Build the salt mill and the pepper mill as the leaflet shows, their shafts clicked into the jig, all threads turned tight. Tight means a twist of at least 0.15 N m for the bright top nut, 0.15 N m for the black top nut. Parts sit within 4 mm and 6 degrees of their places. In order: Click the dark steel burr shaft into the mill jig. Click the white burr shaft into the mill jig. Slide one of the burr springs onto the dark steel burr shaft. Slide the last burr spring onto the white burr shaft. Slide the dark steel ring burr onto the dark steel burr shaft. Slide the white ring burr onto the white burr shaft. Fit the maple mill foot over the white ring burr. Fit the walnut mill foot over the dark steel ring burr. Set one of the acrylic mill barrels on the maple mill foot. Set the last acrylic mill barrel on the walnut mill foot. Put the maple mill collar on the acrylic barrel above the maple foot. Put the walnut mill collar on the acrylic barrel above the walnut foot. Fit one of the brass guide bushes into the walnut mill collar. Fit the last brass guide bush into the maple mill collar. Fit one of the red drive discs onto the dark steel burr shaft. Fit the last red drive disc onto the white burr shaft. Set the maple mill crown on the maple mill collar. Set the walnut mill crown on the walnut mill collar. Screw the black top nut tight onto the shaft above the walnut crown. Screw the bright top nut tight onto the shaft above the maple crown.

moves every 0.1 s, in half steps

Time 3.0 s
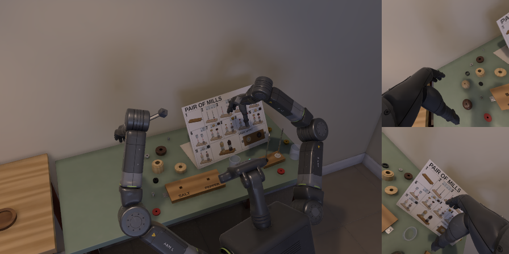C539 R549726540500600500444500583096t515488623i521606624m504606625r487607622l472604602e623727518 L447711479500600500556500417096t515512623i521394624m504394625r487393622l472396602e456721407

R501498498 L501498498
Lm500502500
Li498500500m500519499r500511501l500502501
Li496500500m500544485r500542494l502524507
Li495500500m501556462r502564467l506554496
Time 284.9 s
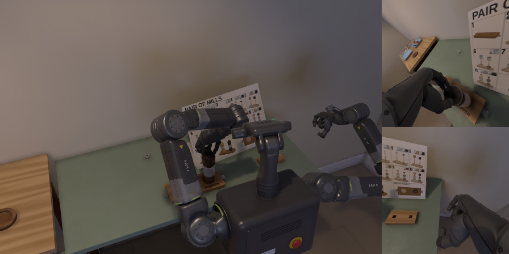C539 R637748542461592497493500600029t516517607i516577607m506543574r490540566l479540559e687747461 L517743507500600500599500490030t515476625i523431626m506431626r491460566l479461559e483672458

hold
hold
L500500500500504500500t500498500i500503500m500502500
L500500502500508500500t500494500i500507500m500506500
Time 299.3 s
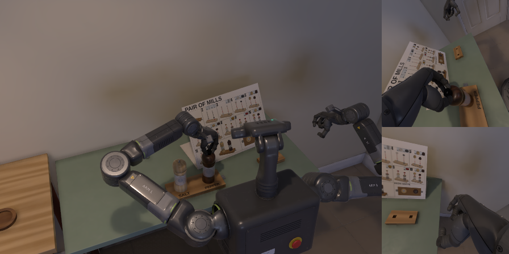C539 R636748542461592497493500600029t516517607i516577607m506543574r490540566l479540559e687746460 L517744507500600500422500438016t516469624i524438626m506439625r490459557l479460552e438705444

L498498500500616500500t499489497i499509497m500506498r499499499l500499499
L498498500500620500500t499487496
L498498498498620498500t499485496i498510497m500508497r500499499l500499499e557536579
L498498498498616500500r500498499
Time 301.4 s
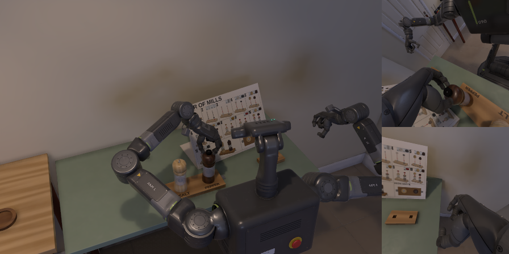C539 R636748542461592497493500600029t516517607i516577607m506543574r490540566l479540559e687746460 L516744507499600500400499494029t515475624i524431625m506431625r490459560l478460555e442714454

L500498498500384498500r500501505l501501503
L500496498502390498500l501501503e481430438
L500498498502394498500r500500502e500422453
L498498498500396498500l500500502
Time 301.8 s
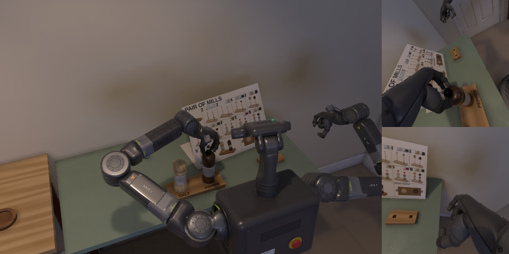C539 R636748542461592497493500600029t516517607i516577607m506543574r490540566l479540559e687747460 L516744507499600500429499430029t515475624i524431625m506431625r490460565l479462558e438702442

L498498498500394498500
L498498498500394500500e548420505
L500498500500392500500
L500498500500388500500
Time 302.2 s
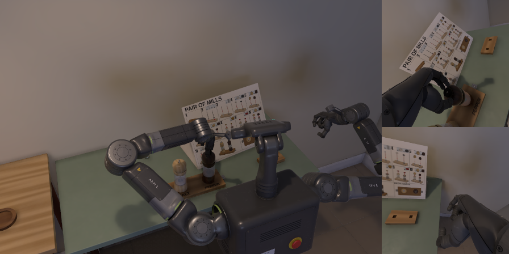C539 R636748542461592497493500600029t516517607i516577607m506543574r490540566l479540559e687747460 L516744507500600499490499400029t515475624i524431625m506431625r490460566l479461559e446687442

L500498500500382500500e598426544
L498498500500380500500
L498498500500378500500
L498500498500380500500e609466550
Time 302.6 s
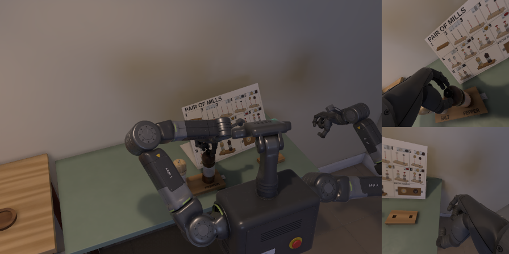C539 R637748542461592497493500600029t516517607i516577607m506543574r490540566l479540559e687746460 L517744507500600500562500422029t515475624i524431625m506431625r490460566l479461559e464675450

L498500498500382502500e608474544
L498498498500394502500e597478534
L500498498500410500500
L500498498500444500500
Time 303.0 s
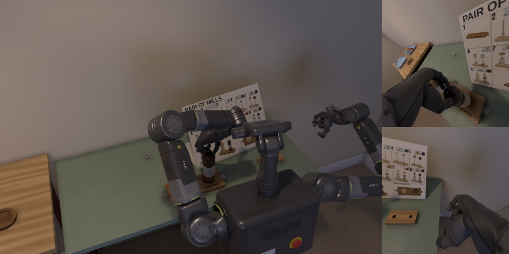C539 R637748542461592497493500600029t516517607i516577607m506543574r490540566l479540559e687746460 L517743507500600500598501480029t515475624i524431625m506431625r490460566l479461559e481671457

L498500498
hold
hold
hold
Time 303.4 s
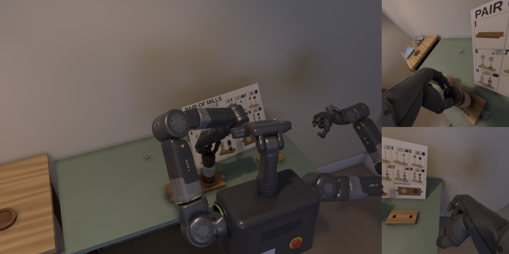C539 R636748542461592497493500600029t516517607i516577607m506543574r490540566l479540559e687746460 L516744507499600500600501491029t515475624i524431625m506431625r490460566l479461559e483672458

L500500500500504498500t500495500i500504500m500505500
L498500500500506498500
Lt500495500m500505500
Lt500498500i499504500m500505500
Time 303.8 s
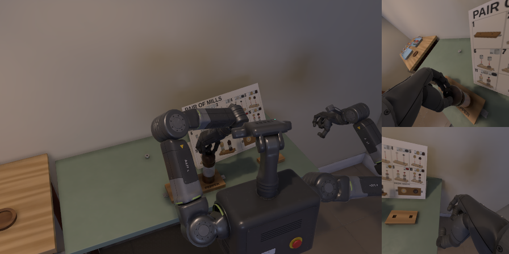C539 R637748542461592497493500600029t516517607i516577607m506543574r490540566l479540559e687746460 L517744507500600500599500488022t515472625i524434625m506435625r490460566l479461559e482672458

Lt500501500i500504500m500505500
L498498500500506500500m500503500
L498498500500532500500i500504500m500500499
L500498498500562500500i500504500e467494478
